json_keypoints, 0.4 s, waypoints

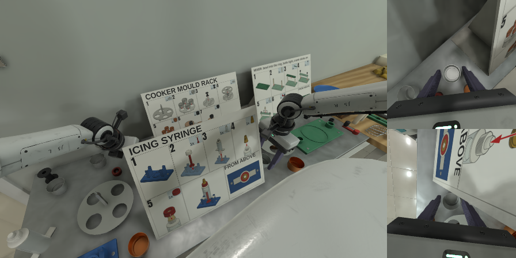R 283 -494 836, 0 0 -100, 99 -14 0, 68. L 603 -81 839, 31 -29 -91, -68 -73 0, 68. Base. Camera 138 -47 1361, 59 -41 -69, -57 -82 0
{"right": {"points": [283.1, -493.7, 955.9, 239.4, -487.7, 836.0, 326.1, -499.6, 835.8]}, "left": {"points": [565.6, -46.1, 947.5, 572.7, -112.6, 838.7, 632.3, -48.5, 838.6]}, "base": [0.0, 0.0, 0.000]}

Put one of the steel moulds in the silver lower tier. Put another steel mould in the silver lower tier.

{"right": {"points": [282.7, -493.5, 951.9, 250.3, -489.1, 831.9, 315.2, -498.1, 831.9]}, "left": {"points": [565.7, -46.1, 942.6, 580.6, -104.5, 833.8, 625.2, -56.5, 833.9]}}
